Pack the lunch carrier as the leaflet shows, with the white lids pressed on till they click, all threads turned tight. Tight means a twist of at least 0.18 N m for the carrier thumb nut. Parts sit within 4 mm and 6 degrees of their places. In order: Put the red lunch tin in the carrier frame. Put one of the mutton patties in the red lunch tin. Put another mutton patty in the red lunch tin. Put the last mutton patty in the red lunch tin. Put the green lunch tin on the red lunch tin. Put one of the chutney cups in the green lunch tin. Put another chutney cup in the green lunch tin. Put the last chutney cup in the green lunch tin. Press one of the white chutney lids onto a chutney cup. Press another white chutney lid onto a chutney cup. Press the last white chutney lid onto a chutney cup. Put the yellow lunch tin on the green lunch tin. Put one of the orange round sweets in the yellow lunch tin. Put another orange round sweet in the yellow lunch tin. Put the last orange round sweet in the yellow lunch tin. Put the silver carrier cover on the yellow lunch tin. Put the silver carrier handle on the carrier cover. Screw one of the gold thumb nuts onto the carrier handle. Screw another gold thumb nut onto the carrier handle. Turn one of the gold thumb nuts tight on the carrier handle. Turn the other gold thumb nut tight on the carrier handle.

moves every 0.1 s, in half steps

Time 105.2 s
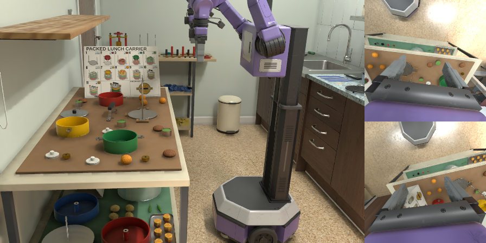C519 R515553712500600500503500400094e550497789 L519561617500600500503500400094e576484675

hold
R500504500 L500504500
R500516500e500516500 L500516500e500516500
R500534500e500534500 L500534500e500534500
R500554500e498550500 L500554500e500550500
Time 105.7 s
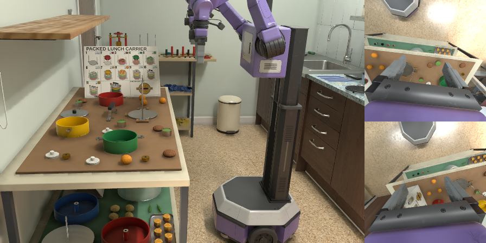C519 R515556712500600500504500400094e550499789 L519563617500600500503500400094e576486675

R500564500e498556502 L500564500e498554500
R500564500e496556502 L500564500e498554500
R500556500e498554502 L500556500e500552500
R500550500e500552500 L500550500e500552500
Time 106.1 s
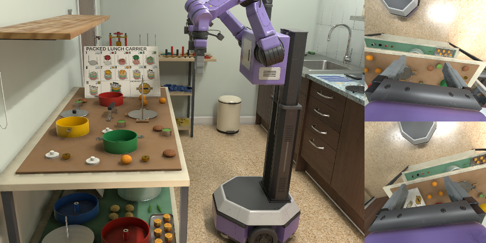C519 R515566712500600500504500400094e549509789 L519574617500600500503500400094e575495675

R500550500e500552500 L502550500e500552500
R502550500e502552500 L502550500e500552500
R500546500e502550500 L500546500e502552502
R500534500e506544498 L500532500e504546502
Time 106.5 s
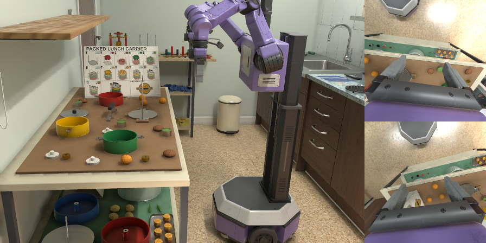C519 R515575712500600500504500400094e549518789 L519582617500600500503500400094e575504675

hold
hold
hold
hold
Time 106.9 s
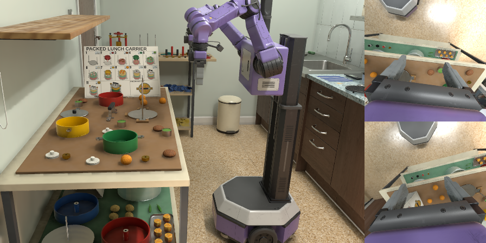C519 R515577712500600500503500400094e550521789 L519584617500600500503500400094e576508675

hold
hold
B499500504
B497500514
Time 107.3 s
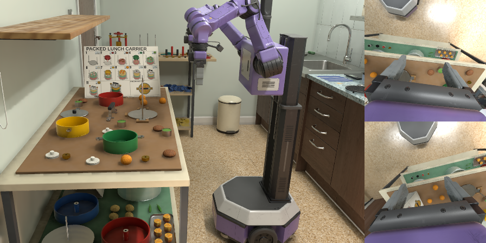C519 R515577712500600500504500400094e550521788 L519584617500600500504500400094e576508675

B494500527
B491500539
R504498496 L504500496 B489500550
L504500498 B487499560
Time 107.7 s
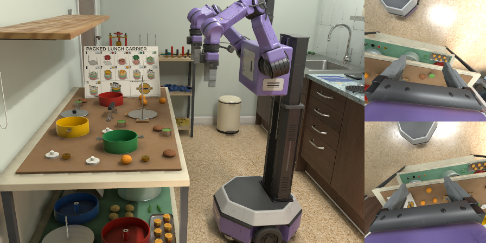C519 R520577702500600500513500401094e547521782 L533584608500600500513500401094e584508671

B485499569
B483499574
L504500500 B482499579
R502500500 B481499582
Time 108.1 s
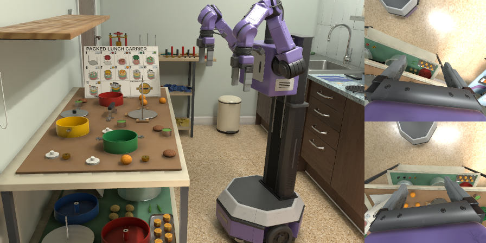C519 R533577683500600500533500406094e543521766 L565584593500600500533500406094e602508666

R502500500 B481498584
B481498584
B482498581
B483499576
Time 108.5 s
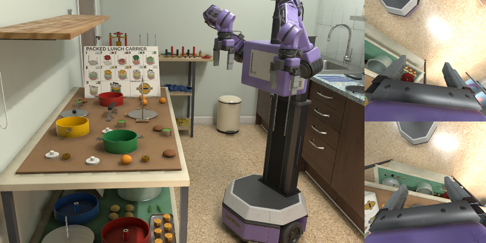C519 R553577664500600500555500416094e543521748 L605585585500600500554500416094e624508664

B484499569
B486499562
R498500502 B488499553
L498500500 B491499543
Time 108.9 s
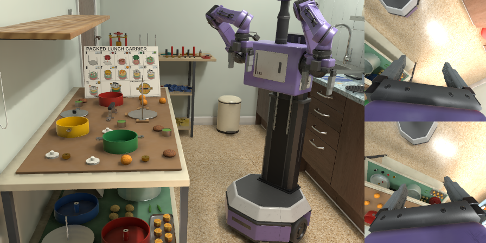C519 R570577654500600500569500427094e546521734 L636584585500600500569500427094e640508666

B493499531
R496500500 L494500500 B496500518
R496500502 B499500506
B507500499
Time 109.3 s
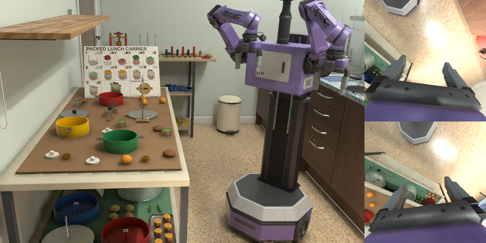C519 R576577651500600500573500432094e547521730 L646584587500600500573500432094e645508668

B517499495
R496502498 B528499491
B538499489
B548499489
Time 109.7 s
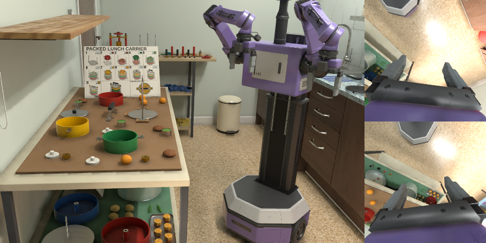C519 R567577646500600500571500430094e540521725 L635584580500600500571500430094e637508660

B556499485
B562499482
L496500498 B567499480
B571499478
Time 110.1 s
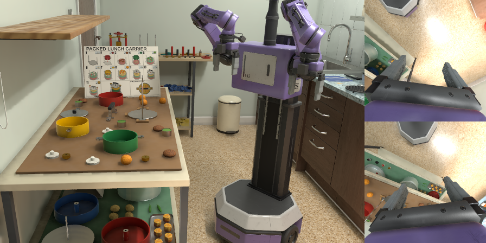C519 R546577632500600500568500426094e522521713 L611584563500600500568500426094e616508643

B573498477
B572498477
B570498479
B567499481
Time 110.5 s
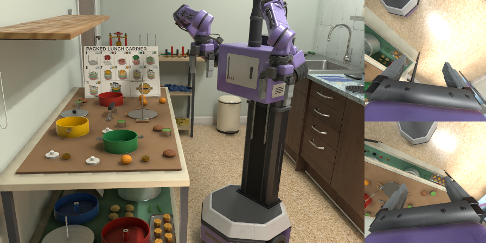C519 R518577618500600500563500422094e501521700 L578585544500600500563500422094e589508625

R502498502 B562499482
B554499483
B546499484
B537499489
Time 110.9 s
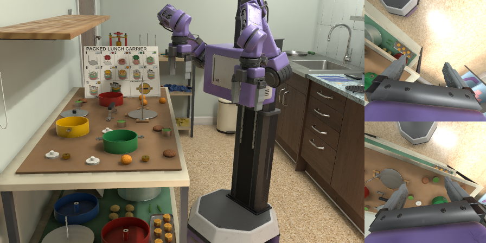C519 R496577608500600500559500419094e483521691 L553585531500600500559500419094e568508611

B527500493
B515500496
hold
hold
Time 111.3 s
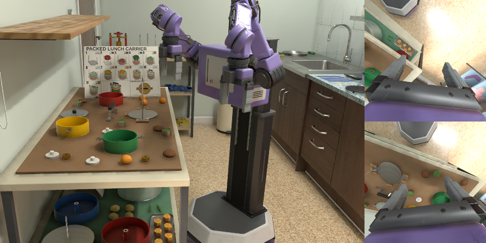C519 R489577604500600500558500418094e477521688 L545585527501600500558500418094e561508607

hold
hold
hold
hold
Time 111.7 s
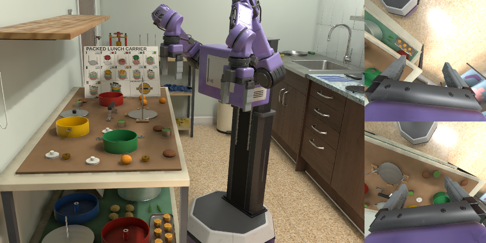C519 R490577605500600500558500418094e477521688 L545584528500600500557500418094e561508607

hold
hold
R493502514500514500500
R481508527500532500500 L496502504500502500500
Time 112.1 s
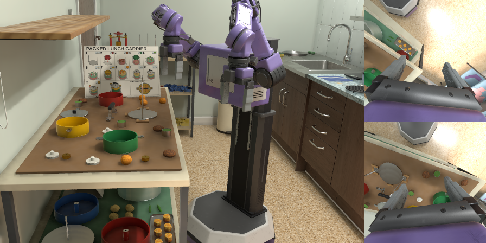C519 R490577605500600500556500417094e477521689 L545584528500600500557500418094e561508607

R468512547500554500500 L481514519500508500500
R459514560500568500500 L462528542500518500500
R453516568500576500500 L437546569500528500500e509494528
R451520570500580500460 L418558590500538500500e527486523
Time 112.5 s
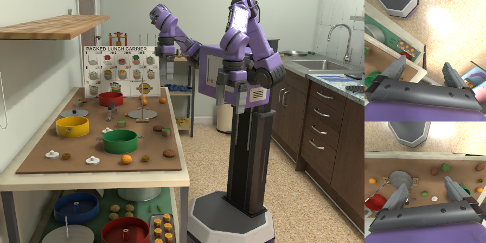C519 R483579614500600500524500403094e474521698 L540588533500600500550500414094e561508610

R451520568500582500460 L406566600500542500500e538482508
R451522566500582500460 L402568602500546500465e536486494
R447522564500582500473 L400568604500546502500e519492487
R447524562502582500500 L399564606500546502500e505498480
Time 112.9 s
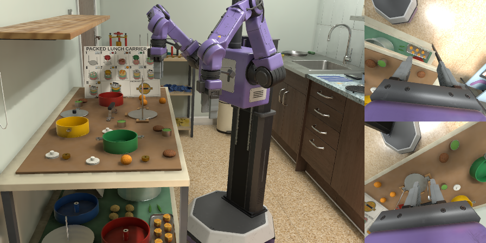C519 R475583626500600499476499403027e471522710 L524600550501600500526499404059e566506611

R445524562502582500500 L397560609500546502500e493502474
R443524561500582500500 L395556611500546502500e484508465
R442526559500580500500 L395552611502546502500e470516465
R442526557500582500500 L393548613502544502500e460522466
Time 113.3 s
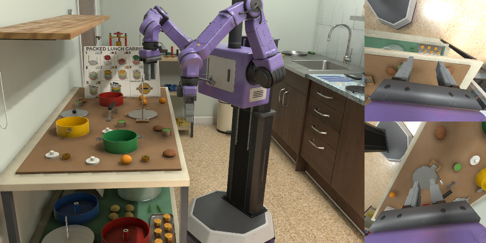C519 R465587636500600499433500425027e469524720 L506610568501600499500499400059e563507606

R440528555502582500500 L393542613502544502500e451530470
R438528555502582500500 L393538613502544502500e445536472
R438530553500580500500 L395534611500544502500e437542479
R438530551500580500500 L400532604500542502500e435548479
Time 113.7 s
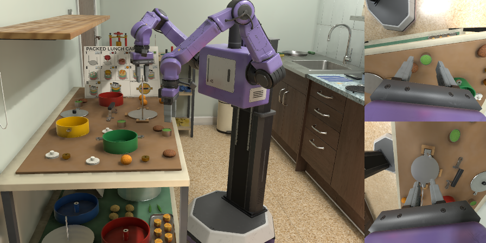C519 R455592645500600500406500465027e468527728 L488617588501600500474500404059e554512602

R436532549500582500500 L421534581500532502500e441546485
R436532549502582500500 L446536554502522502500e454540492
R434532549502582502500 L473528527e472524499
R436532549502580502500 L488516511
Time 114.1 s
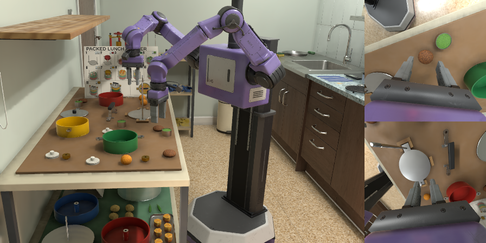C519 R445597653501600500400501507027e467531734 L478622599500600500459500409059e546519601

R436532549500582502500 L496504502500502500500
R436532547500582500500
R434532547500582500500
R434534547500580500500e497514514
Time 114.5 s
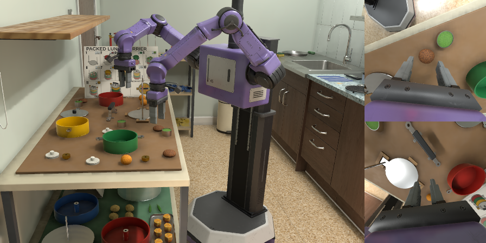C519 R433603662500600500418501557027e466535738 L477623599500600500458500409059e545520601

R436534549500580500500e497514512
R436532549500582502500e494516510
R436532549502582502500 L502500500
R434532547502580502500
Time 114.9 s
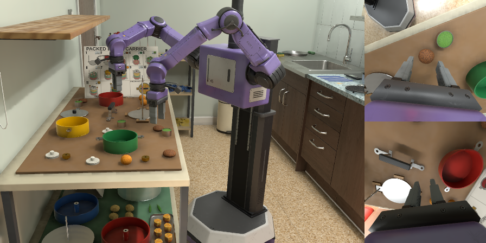C519 R421609670500600500454500589027e466537740 L477623599500600500458500409059e545520601

R436532545500578500500
R442530543500572500500
R455534534500558500500
R469536523500540502500
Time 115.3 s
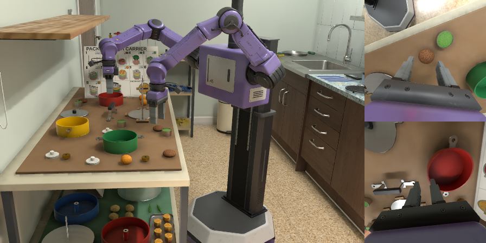C519 R411615678500600500496500600027e464541741 L477623599500600500458500409059e545519601

R483528513500522502500
hold
R498504502
R500500500500500500500
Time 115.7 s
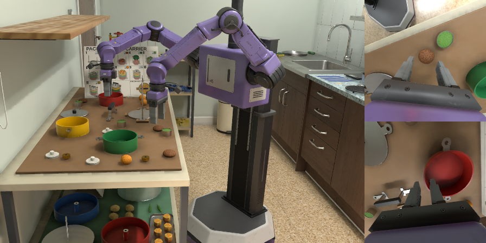C519 R409618679500600500506500600027e463543741 L477623599500600500458500409059e545519601

hold
hold
hold
hold
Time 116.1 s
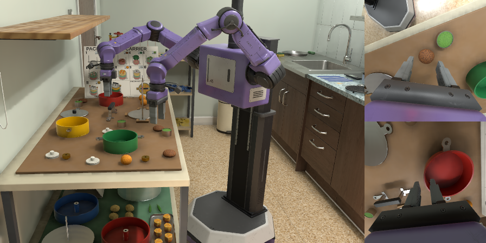C519 R409618679500600500506500600027e463543741 L477623599500600500458500409059e545519601

hold
R502498498
hold
hold
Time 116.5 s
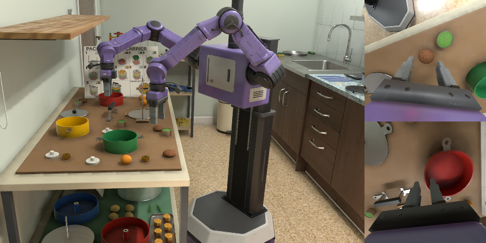C519 R409618679500600500506500600027e463543740 L477623599500600500458500409059e545519601

hold
hold
hold
hold
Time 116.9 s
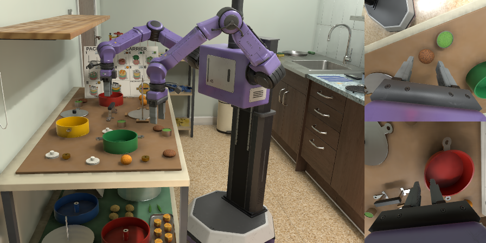C519 R409618679500600500506500600027e463542740 L477623599500600500458500409059e545519601

R498518500 L500518498e495508486
R496536500 L502534496500500500497e489516476
R496552498 L502548496e483522477
R496552498 L500548496
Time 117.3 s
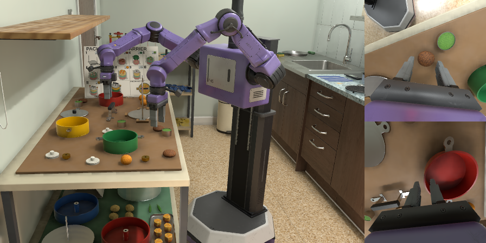C519 R409623679500600500506500600027e462544740 L477628599500600500458500409056e543522598

R498536498 L500534498500500502497
hold
L502504500500500502497
hold
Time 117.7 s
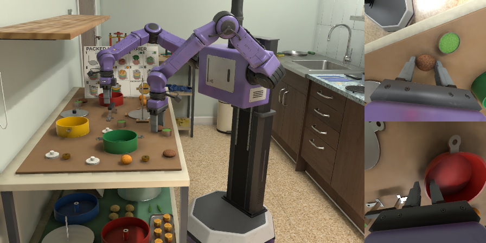C519 R408627679500600500506500600027e461546739 L477632599500600500458500409050e542523597

L500500500500500500497
R500500500500498500474
L498500500500500500497
hold
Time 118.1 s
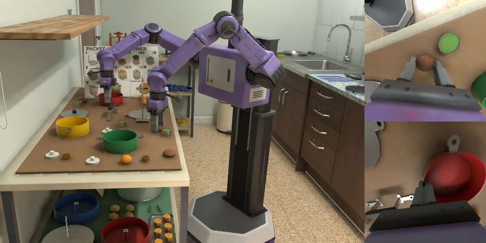C519 R408627679500600500505500600004e461546739 L477632599500600500458500409046e542523597

hold
hold
hold
R502476500500502500500 L504480500
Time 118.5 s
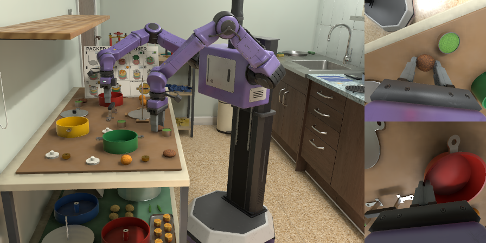C519 R408627679500600500505500600004e461546739 L477632599500600500458500409045e542524597

R508448500500506500500 L510462502
R532414501500518500500 L534440507500502500500
R558390501500532500500 L565430513500504500500
R582380500500544500500 L589424516500506500500
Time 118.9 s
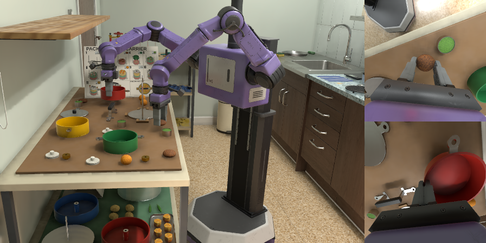C519 R412616679500600499513501599004e464542743 L481624599500600500457500410045e548517598

R596378502502550500500 L599424520500508500500
R600382500502554498500e540488548 L589434518500508498500
R602384500502556498500e526514547 L573448513
R600386500500556498500e512532542 L544470508
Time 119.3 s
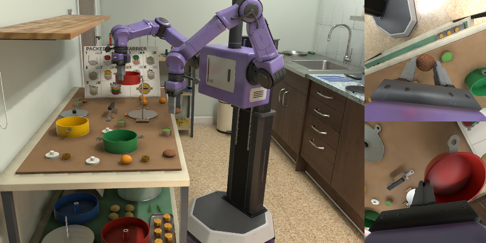C519 R429596679499600499543501590004e471539751 L496613602499600500453499412045e564508599

R598384500500558498500e503530528 L520486503
R594382490500562498500e496514506
R587382476502566498500e491492484
R568392449502572498500
